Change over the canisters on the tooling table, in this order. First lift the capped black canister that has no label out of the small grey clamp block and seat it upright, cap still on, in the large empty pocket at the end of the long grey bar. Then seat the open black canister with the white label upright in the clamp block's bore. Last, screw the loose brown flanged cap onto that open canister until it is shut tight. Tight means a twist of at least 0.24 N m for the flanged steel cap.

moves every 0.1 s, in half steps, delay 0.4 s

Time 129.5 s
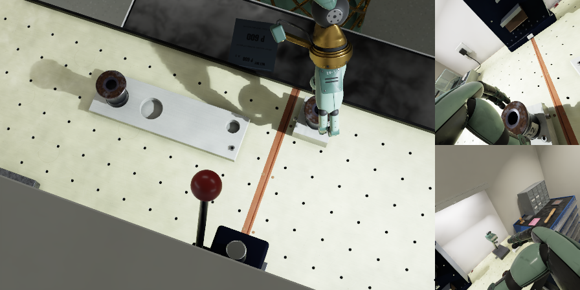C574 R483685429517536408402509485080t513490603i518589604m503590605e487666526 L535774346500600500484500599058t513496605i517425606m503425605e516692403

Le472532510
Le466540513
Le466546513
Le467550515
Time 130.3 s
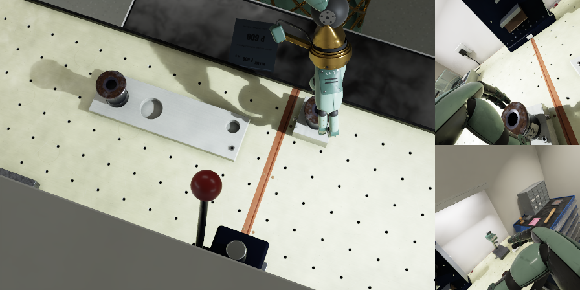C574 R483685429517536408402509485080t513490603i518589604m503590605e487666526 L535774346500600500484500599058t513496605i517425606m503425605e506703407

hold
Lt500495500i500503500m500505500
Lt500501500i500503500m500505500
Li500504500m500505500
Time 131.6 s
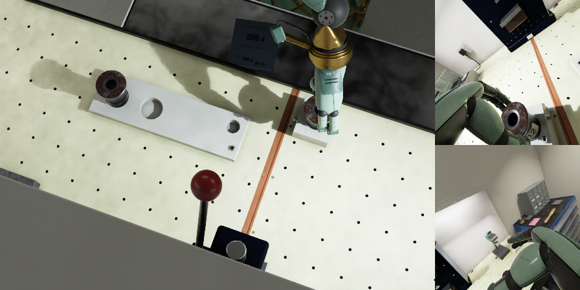C574 R483685429518536408402509485080t513490603i518589604m503590605e487666527 L535774346500600500484500599050t513495605i517432606m503432606e506704407

L489496487517502488500e520482483
L492496488509514490500e518488484
L496496495506530498500
L497496497506552504500t503468493i500518496
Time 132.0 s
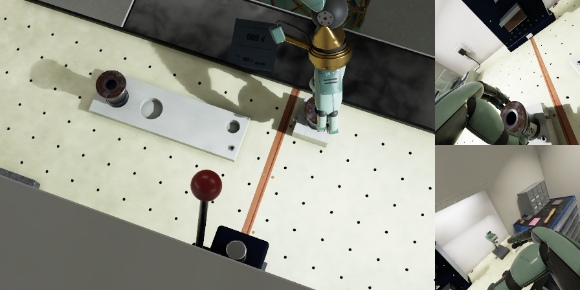C574 R483685429517536408402509485080t513490603i518589604m503590605e487666527 L535775346501600501484499599044t513491605i518434605m503435605e506704407

L496498499504572507500
L496498499505586509500
L496496499506590511500e551506458
L496496501504592513500
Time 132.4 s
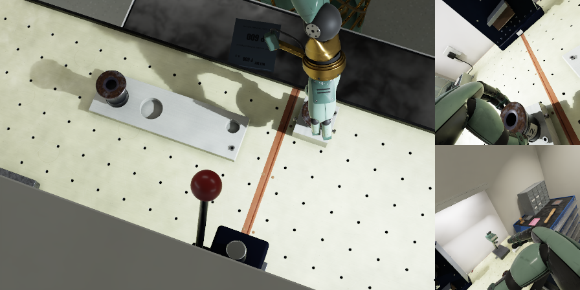C574 R483685429518536408402509485080t513490603i518589604m503590605e487666526 L534775344508599510495490599043t512492605i517436605m503436605e510701404

L496496501504592513500
L496496501506592511500e561532461
L497496503506590511500t502468493m500508498
L497496503506584511500
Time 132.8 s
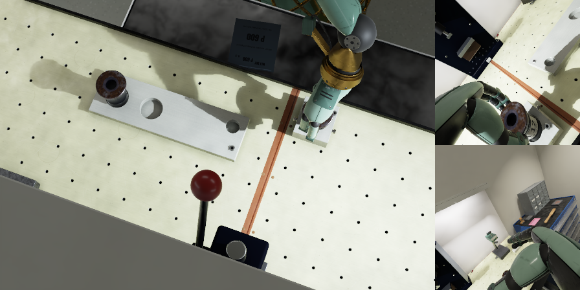C574 R483685429517536408402509485080t513490603i518589604m503590605e487666526 L534775344508599511560486579043t513493605i518436605m503437605e523700393

L497496503504574511500
L497496505503558509500
L497496505502540506500
L497496505499520504500
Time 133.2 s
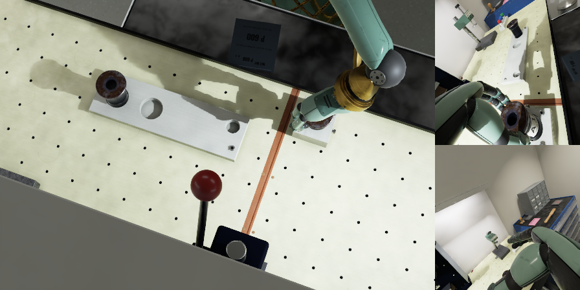C574 R483685429517536408402509485080t513490603i518589604m503590605e487666526 L533775345508599511597489523043t515493605i518436605m503437605e535708386

hold
Lt498468493
hold
L499496504497500505500t498479497i499512498m500505499
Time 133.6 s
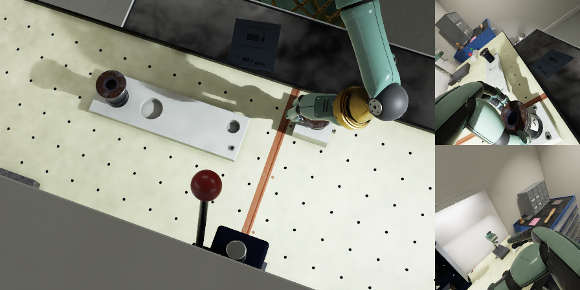C574 R483685429517536408402509485080t513490603i518589604m503590605e487666527 L533775345508599511599493485043t516492605i518436605m503437605e542714384

L504496511491500510500t500495500i500503500m500501500
L508496518485500511500t500501500i500499500m500499500e479474505
L509496520487502511500t501502500i500498500m500498500
L506496517490494508500t501502500i500497500m500497500
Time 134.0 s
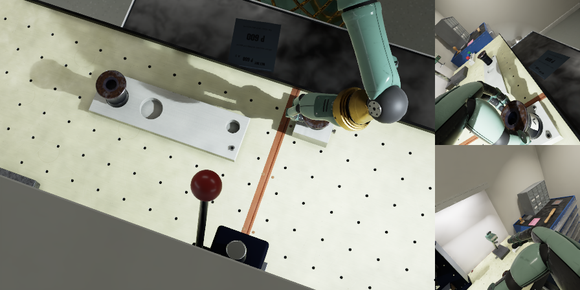C574 R483685429517536408402509485080t513490603i518589604m503590605e487666527 L533775345507599510599495484043t516492605i518435605m503437605e542714384

L504496511495470504500t500504500i500495500m500493500
L502498506498446501500t498505500i500492500m500490500
L499498504500422500500t497501500i499494500m500490499
L499498503500406500500t497498500i499497500m500495500e459466522
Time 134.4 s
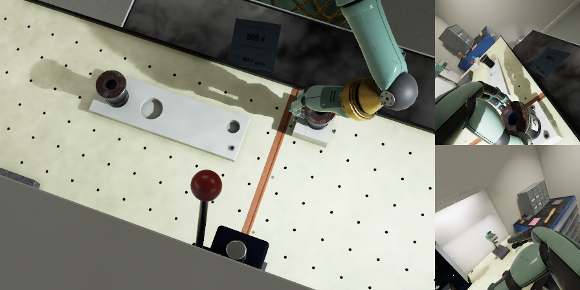C574 R483685428518536408402509485080t513490603i518589604m503590605e487666527 L535775347500600501599500487049t516496605i519432605m503434605e538708385

L500498500500400500500m501500500
L500500500500396500500m500502500
L503500501500396500500e445480537
L505498503500398500500
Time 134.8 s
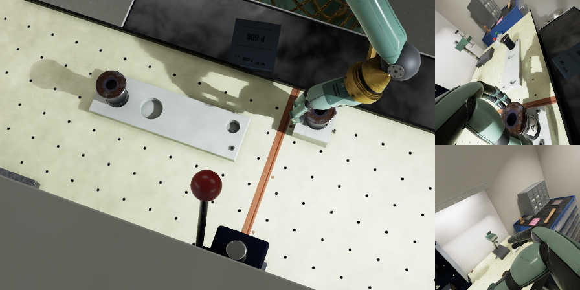C574 R483685429517536408402509485080t513490603i518589604m503590605e487666527 L535775347499600499591501542061t514498605i518425606m503423605e532699389

L503500503500406500500
L501500504500418500500
L503498503500436500500
L503498501500456500500
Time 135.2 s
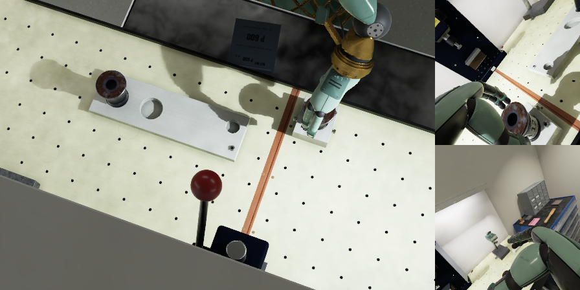C574 R483685429517536408402509485080t513490603i518589604m503590605e487666527 L535775346500600499533501594058t513497605i518425606m503425605e521694398

L503500501500480500500
hold
L501498504500500500500
hold
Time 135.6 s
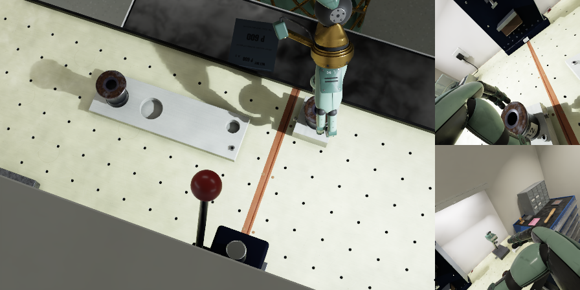C574 R483685429517536408402509485080t513490603i518589604m503590605e487666526 L535775346500600499483501599058t513496605i518425606m503425605e515692403

hold
hold
Le486516503
Le472530510
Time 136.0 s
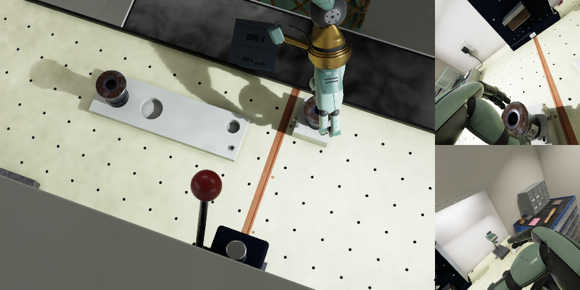C574 R483685429517536408402509485080t513490603i518589604m503590605e487666526 L535774346500600500481500598058t513496605i518425606m503425605e516692403

Le465538514
Le466544513
Le467550515
Le473548513
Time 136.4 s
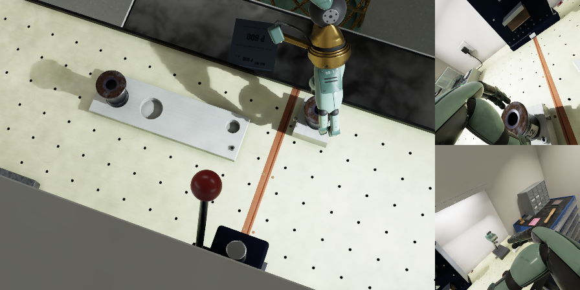C574 R483685429517536408402509485080t513490603i518589604m503590605e487666526 L535774346500600500481500598058t513496605i518425606m503425605e512695405

hold
hold
hold
Lt500495500i500504500m500505500
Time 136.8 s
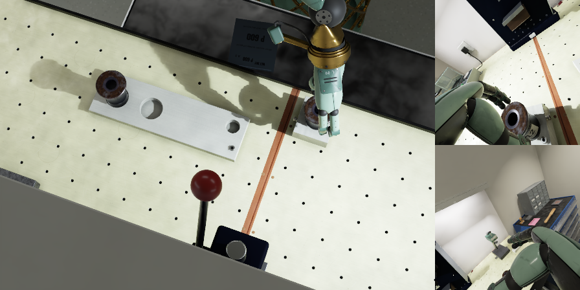C574 R483685429517536408402509485080t513490603i518589604m503590605e487666526 L535774346500600500481500598058t513496605i518425606m503425605e506702407

L501500504
Li500504500m500505500
Lt500501500i500504500m500505500
Li500504500m500505500
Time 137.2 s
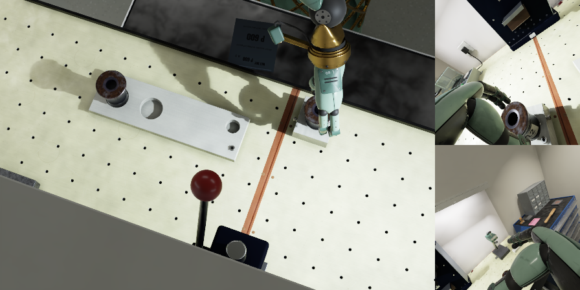C574 R483685429517536408402509485080t513490603i518589604m503590605e487666526 L535774346500600500481500598056t513496605i518426606m503426605e505706408

Li500504500m501500500
Lt500491500m500501500
Lt501478498i500509499m500504499
Lt502468494i500516497m500509498
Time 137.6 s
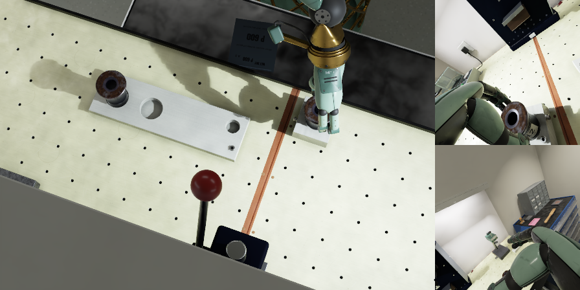C574 R483685429517536408402509485080t513490603i518589604m503590605e487666526 L535775346500600499481500598051t513495605i518431606m503432605e505706408

Li499518497m500510498
L501498502501500497500t502470492i499521495m500513497
L494500494512500492500i499521495
L490498484519502487500m501512497
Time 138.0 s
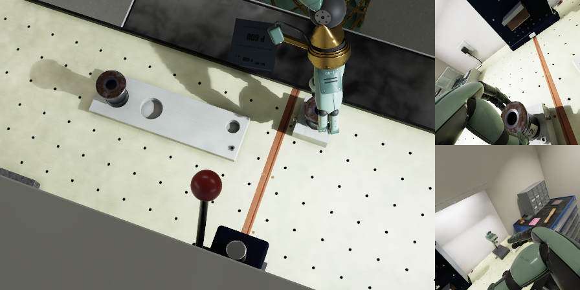C574 R483685429518536408402509485080t513490603i518589604m503590605e487666527 L535775346500600500481500598045t513490605i518432606m503432605e505706408

L493494485514514491500t502471493i499520496
L496494493506532500500
L497496497506558506500t503468493i499517497m501508499
L495496497505580509500e541490465
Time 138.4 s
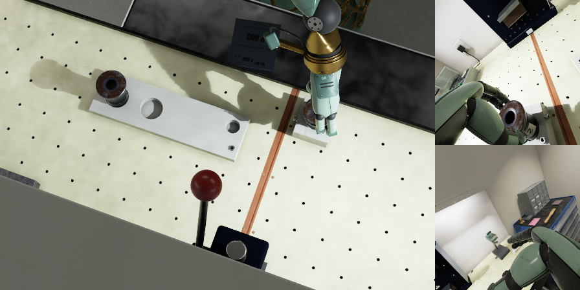C574 R483685429518536408402509485080t513490603i518589604m503590605e487666527 L534775345506599508481493598042t513490604i518434605m503435604e507703406

L496496499506596511500
L496496499506606513500
L496496499507608515500
L496496501507608515500e570530456
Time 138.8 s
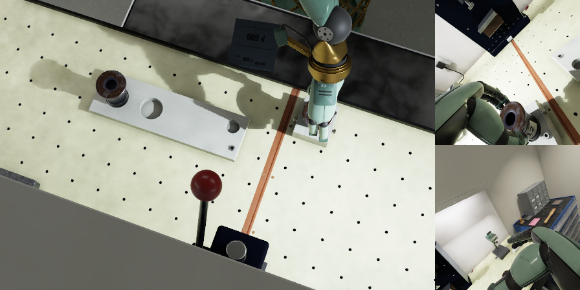C574 R483685429517536408402509485080t513490603i518589604m503590605e487666526 L534775344508599512513488598043t513491604i517436605m503436605e512700402

L496496501506602513500
L494496502506590511500t499467492i500516496
L497496503503570509500
L497496503503552508500
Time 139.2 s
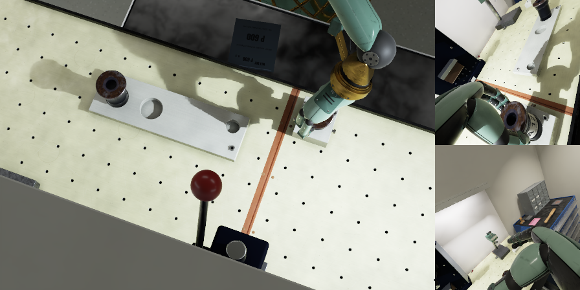C574 R483685429517536408402509485080t513490603i518589604m503590605e487666526 L534775344507599511586488550043t515492604i517436605m503437605e529703389

L497496503501530504500
Lt497468492
hold
hold
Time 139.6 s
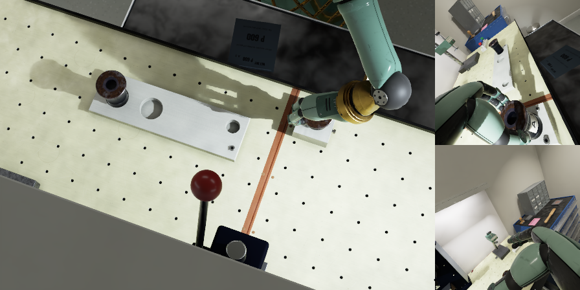C574 R483685429517536408402509485080t513490603i518589604m503590605e487666526 L534775345507599511600493497042t516491604i518435605m503437605e540711384

L501496510492500507500t498484498i499509499m500504499
L506496517483500512500t501500500i500501500m500501500e481474506
L506496519484502510500t502502500i500499500m500499500
L506496517489498506500t502503500i500498500m500498500
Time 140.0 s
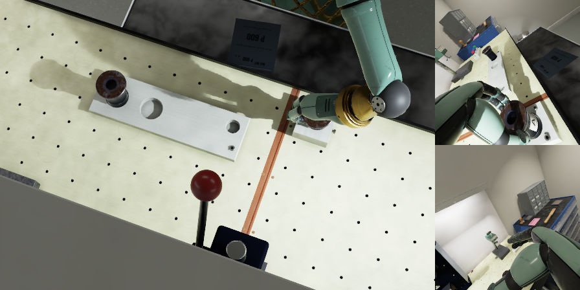C574 R483685429517536408402509485080t513490603i518589604m503590605e487666526 L534775345507599511600494493042t515491604i518435605m503436605e541712384

L506496511495476504500t501502500i500497500m500496500
L503496508498452501500t499505500i500492500m500490500
L501496504500430500500t498504500i500492500m500490500
L501498502500414500500t497501500i500495500e463470521
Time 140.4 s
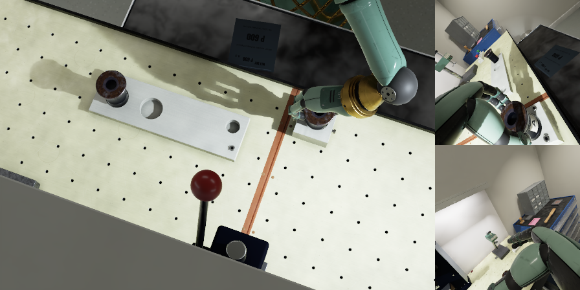C574 R482686428517536408402509485080t513490603i518589604m503590605e487666527 L534775346500600501600500494047t516494604i518433605m503435605e538708385

L500500500500404500500t498499500i500499500m500498500
L500500500500400500500t499498500m500501500
L501498502500400500500e449480536
L503498503502402499500t499499500
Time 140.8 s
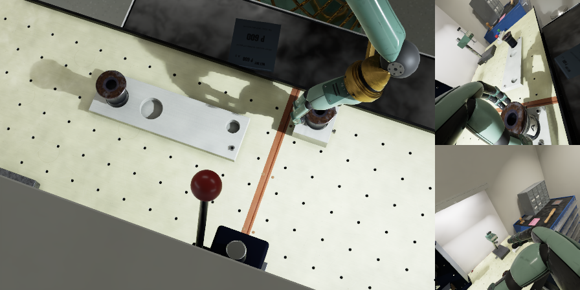C574 R483685429517536408402509485080t513490603i518589604m503590605e487666527 L535775347499600499590501544061t514498604i518425605m503424606e532699389

L503500503500410500500
L503500501499420498500
L503500503499436498500
L503498503500454500500
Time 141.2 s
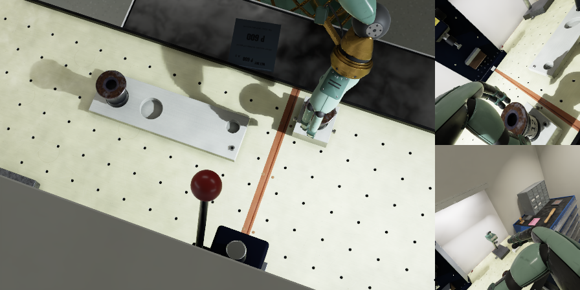C574 R483685429517536408402509485080t513490603i518589604m503590605e487666527 L535775346500600500534500594059t513497604i518425605m503425606e521694398

L503498503500476500500
hold
L501500502500500500500
hold
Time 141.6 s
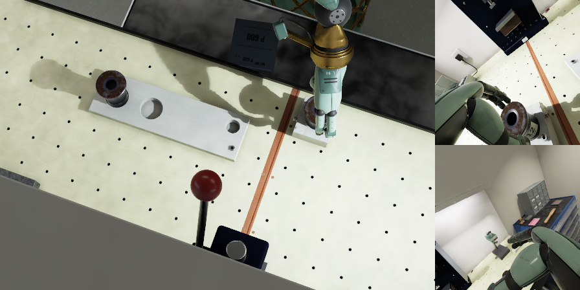C574 R483685429517536408402509485080t513490603i518589604m503590605e487666526 L535775346500600500484500599059t513496604i518425605m503425606e516692403

hold
hold
Le490512501
Le475524508
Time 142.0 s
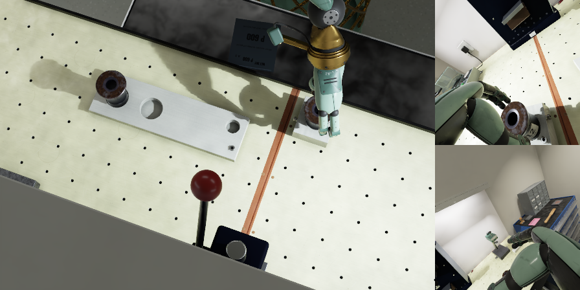C574 R483685429517536408402509485080t513490603i518589604m503590605e487666526 L535775346501600500480500598059t513496604i518425605m503425606e516692403

Le470534510
Le466540513
Le465548516
Le471550514
hold
